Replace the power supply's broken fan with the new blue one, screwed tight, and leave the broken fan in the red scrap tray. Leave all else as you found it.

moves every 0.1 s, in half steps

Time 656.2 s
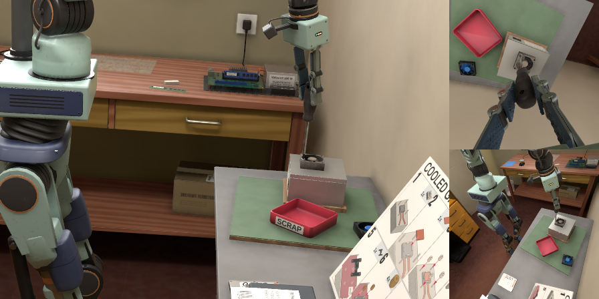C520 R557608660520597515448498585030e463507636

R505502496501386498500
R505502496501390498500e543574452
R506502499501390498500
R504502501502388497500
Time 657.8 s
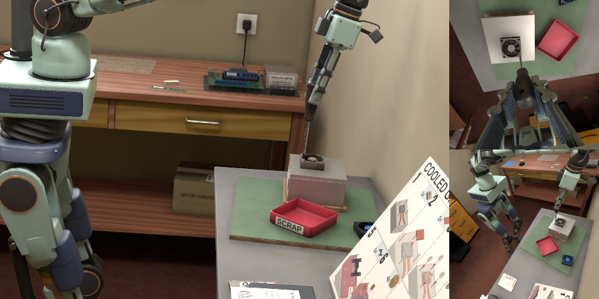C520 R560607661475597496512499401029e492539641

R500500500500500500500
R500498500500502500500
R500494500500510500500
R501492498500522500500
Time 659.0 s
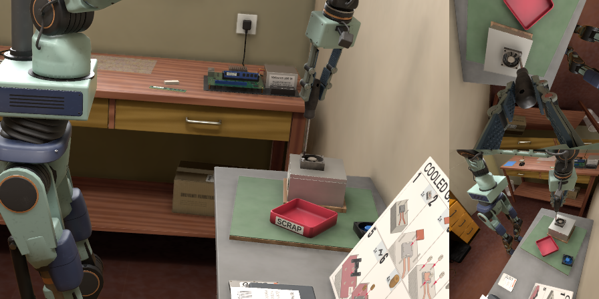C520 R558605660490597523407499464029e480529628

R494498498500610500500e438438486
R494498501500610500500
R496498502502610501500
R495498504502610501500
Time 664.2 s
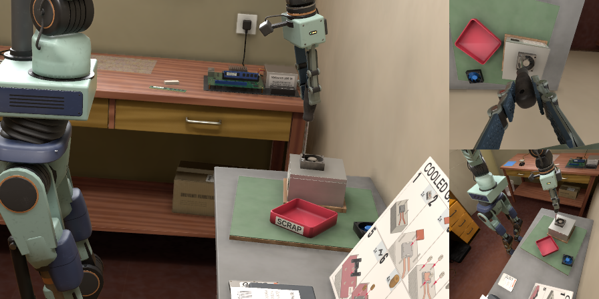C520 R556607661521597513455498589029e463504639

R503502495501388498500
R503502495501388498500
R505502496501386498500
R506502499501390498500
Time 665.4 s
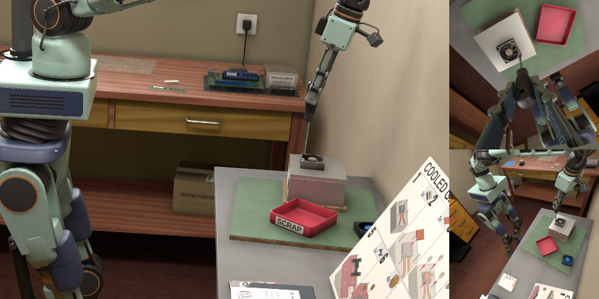C520 R559607660474597504481499402029e492539639

R499502504500438500500
R499502502500462500500
R500502500500482500500
hold
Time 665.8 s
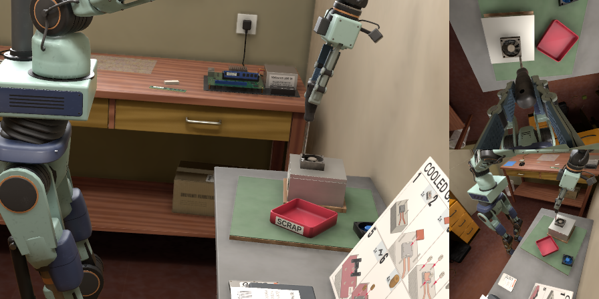C520 R559607661475597495513499401029e492539641

hold
hold
R500498500500502500500
R500494500500508500500
R501492498500518500500
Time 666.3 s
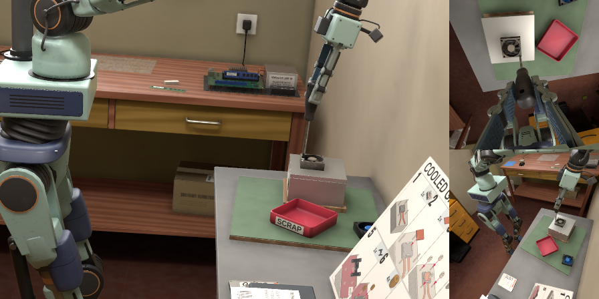C520 R560607661475597496511499401029e492539641

R499492497500540500500e498504489
R499494497500562500500e491502480
R499496494500582500500
R499496494500596500500
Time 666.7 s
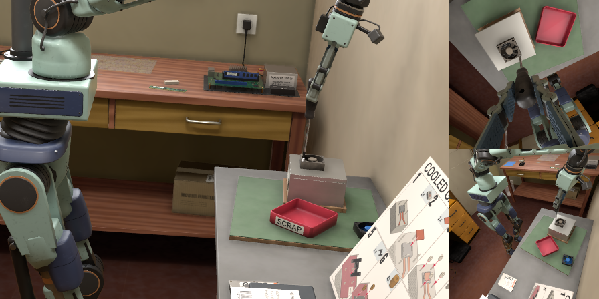C520 R559605660475597507469498405029e491538638

R496498495500602500500
R495498497500604500500
R494498498500602500500e449460454
R496498499500602500500
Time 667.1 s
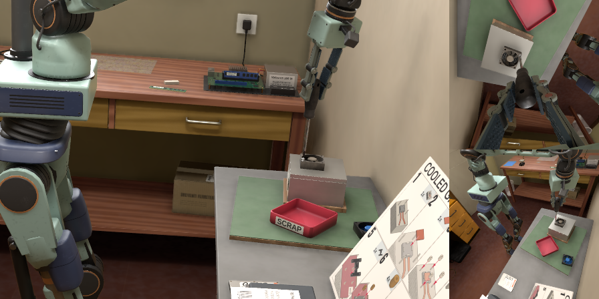C520 R558605660487597521411498454029e482531629

R496498499500602500500
R496498499500604500500
R494498501500602500500
R494498501502604501500
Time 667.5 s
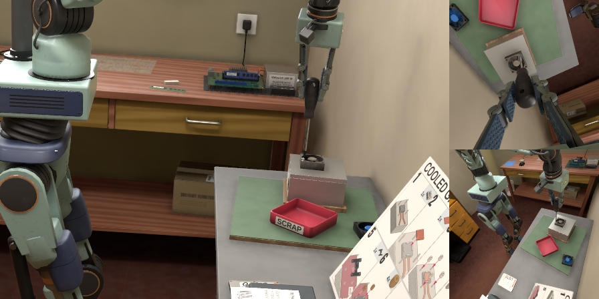C520 R557605660506597524404498529029e469518627

R496498502502604501500e458440535
R498500503499602502500
R498500506499596502500
R498500506500590500500
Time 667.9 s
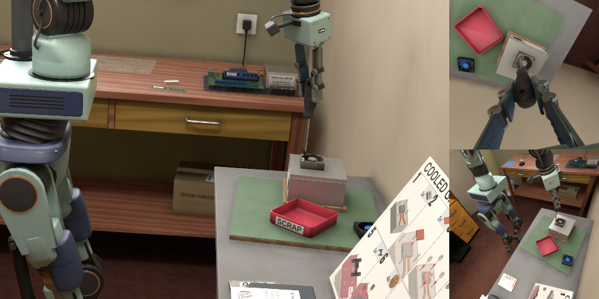C520 R557606660520597514450498586029e462505637

R498502503500570500500
R499504502500548500500
R500508500500526500500
R500508500
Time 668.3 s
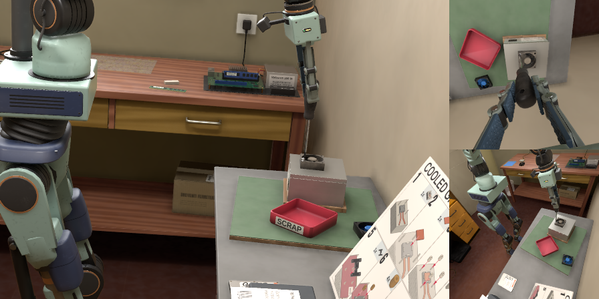C520 R556607661524597505486498599029e461501646

hold
R500506500
R500506500499500502500
hold
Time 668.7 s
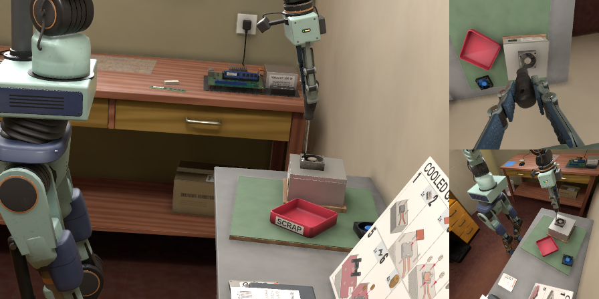C520 R556607661525597505487498599029e461501646

hold
R499506497500488500500
R499506497500474500500
R501506496499452502500e507522457
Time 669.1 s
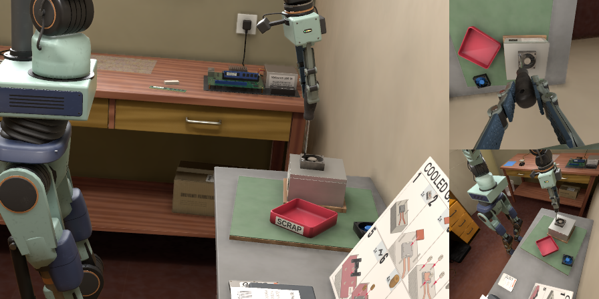C520 R556607661524597507478498598029e461502644

R502506497499430502500
R502506494500412500500
R502506494500400500500
R505504496500392500500
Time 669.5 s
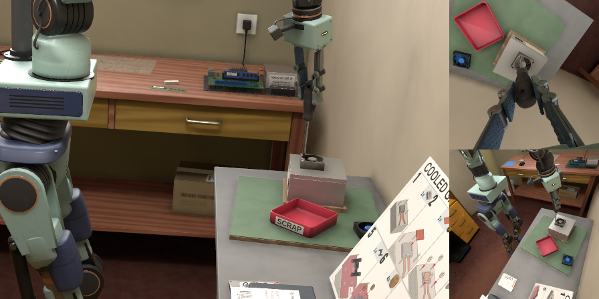C520 R557607660515597520426498567029e465511631

R506502499500394500500
R506504499501396498500
R506504499501396498500e552570486
R504504501501394498500
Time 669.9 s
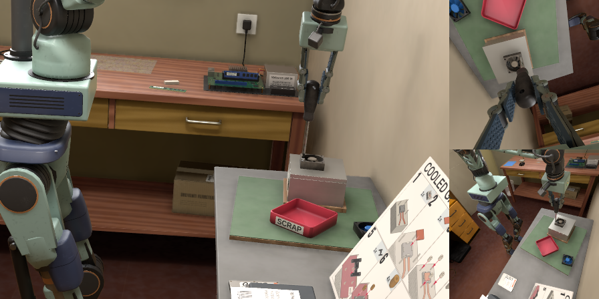C520 R558607659497597525400498495029e475525625

R506504502500394500500
R505504503500396500500
R505504503501394498500
R502504504501394498500
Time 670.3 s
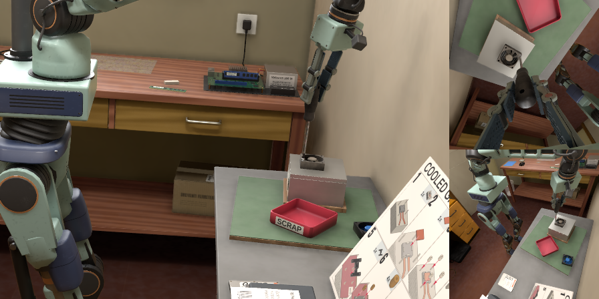C520 R559607660479597516433498425029e487536633

R502504504501398498500
R501504506500406500500e522520529
R501502506500418500500
R501502503500442500500
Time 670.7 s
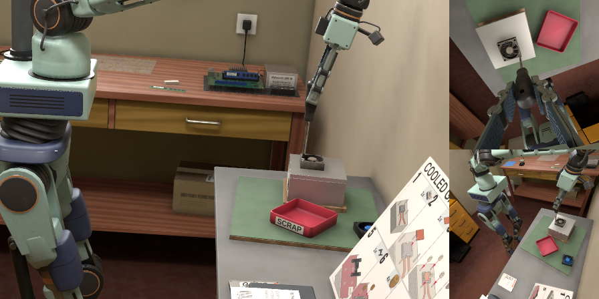C520 R559607661474597499496498400029e492540640

R500502500501464498500
R500502500501482498500
hold
hold
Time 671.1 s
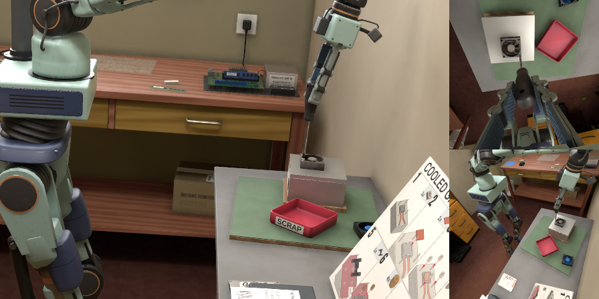C520 R559607661475597495514499401029e492539640

R503498499
R503494499500502500500
R500486500500508500500
R498480499500518500500
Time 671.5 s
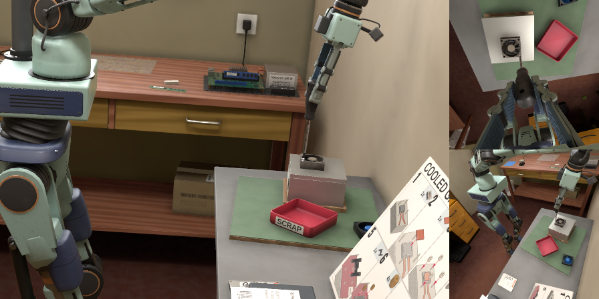C520 R560606661475597496511499401029e492539641

R498476499500536500500
R496476499499554497500
R488478500497570493500
R479480503493582488500
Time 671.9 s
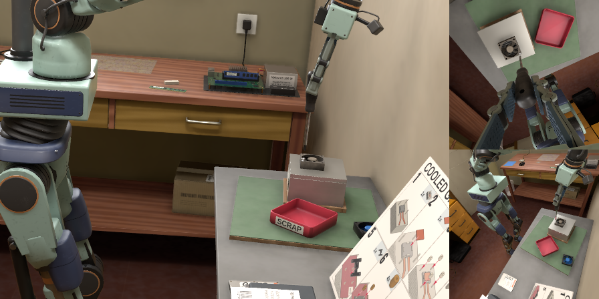C520 R558601661477597504474498403029e489535638

R468488508487578484500e436432458
R458494513479568481500e430422476
R452504514473558480500
R448512514469552482500
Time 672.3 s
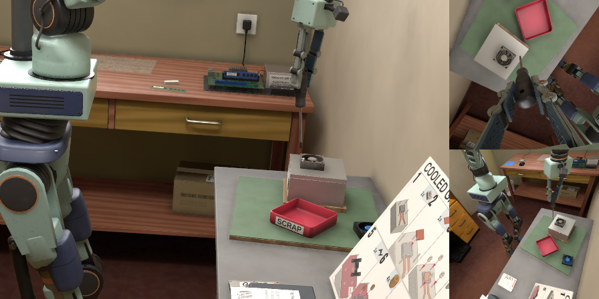C520 R551600663491600499432493427029e474518633

R451518513466548483500
R456522512463548483500
R464526512463548483500
R470528509464546482500
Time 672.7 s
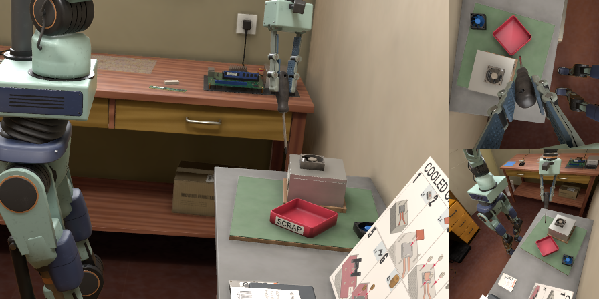C520 R541604665500597474410489459029e469506645

R474536507464546482500
R480544506463544483500e544522557
R485560509461534487500e566546560
R488576511458526492500e578566570
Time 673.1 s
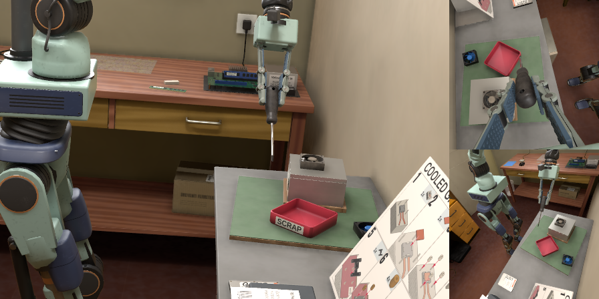C520 R536615667499584445400496495029e478510659

R488596514456516495500e587592583
R490614515453510498500e587618593
R490622512452506500500e580640597
R490620508454504501500e562652595
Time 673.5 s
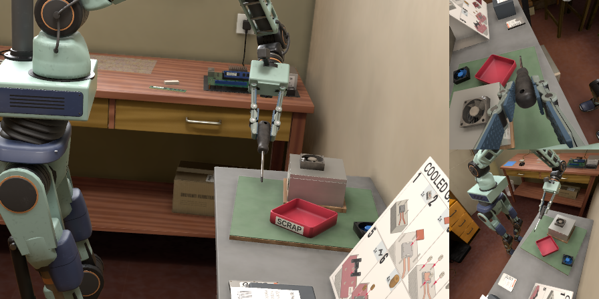C520 R534638670494560420400498506029e496535678

R489620502457502500500e545662592
R492610497462502499500e523654575
R492592495471502500500e507630555
R496566495483500501500e499592531
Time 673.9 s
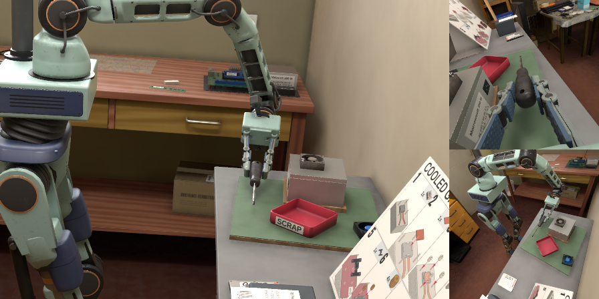C520 R532659670491536407400499509029e502568695

R498542499
R498528499
R500516500
R500510500
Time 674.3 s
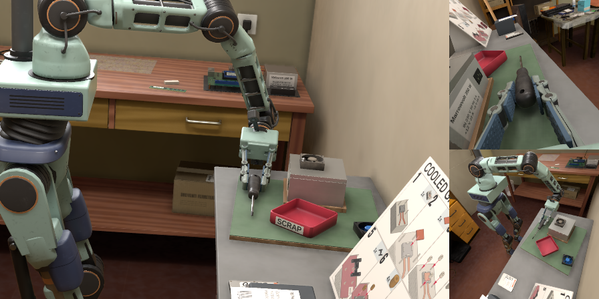C520 R531668669492531405400500509029e501576697

hold
hold
R500502500500500500518
hold
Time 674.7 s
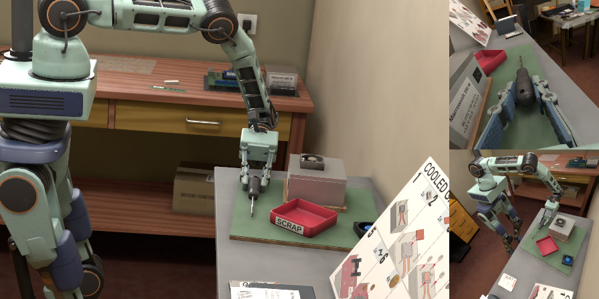C520 R531669669491531405400500509031e501577697

R500500500
hold
hold
hold
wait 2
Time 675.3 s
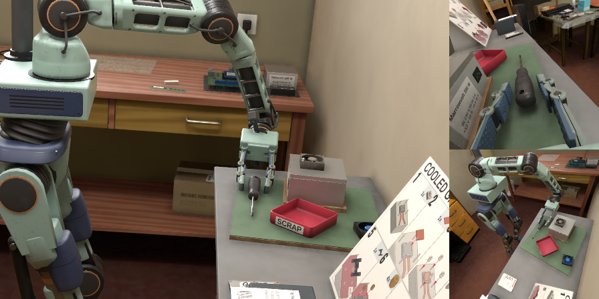C520 R531669669491531405400500509048e501577697

R500490500
R500480500
R500462500506504499500
R503448499511508498500
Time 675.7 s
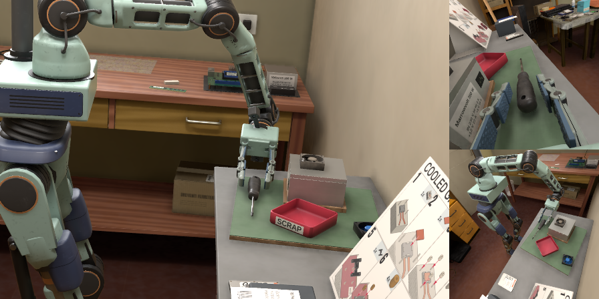C520 R531664669491532406400500510048e502572696

R506440499519512493500
R507438500528518490500
R510438499538526486500e497406424
R513444499542530487500
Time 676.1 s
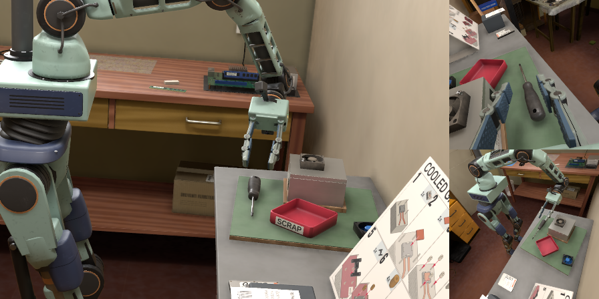C520 R533651669483551416403504523048e501553685

R516444498545530486500
R513448502545528486500
R514448500544530483500
R517452499541532481530
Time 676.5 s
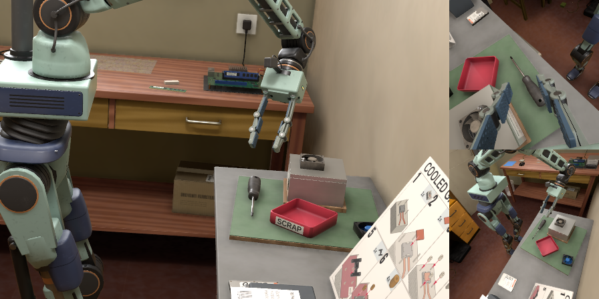C520 R536639669474578443410503544048e496535667

R523464498537534476500
R527478499530534472500
R531490496525536469500e469470444
R535498497522538466500
